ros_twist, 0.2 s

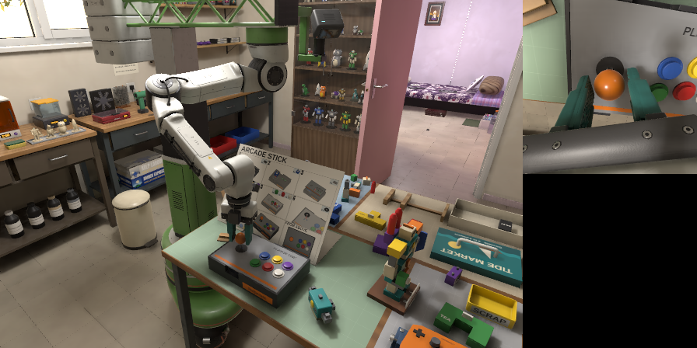R 446 -369 94, 0 0 -100, 98 20 0, 42. Base. Camera 903 -1016 686, -46 78 -43, 86 50 -1

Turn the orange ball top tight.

twist: {linear: {x: 0.001, y: 0.000, z: 0.001}, angular: {x: -0.01, y: 0.00, z: 1.51}}
gripper: {position: 0.042}
cmd_vel: {linear: {x: 0.000, y: 0.000}, angular: {z: 0.00}}
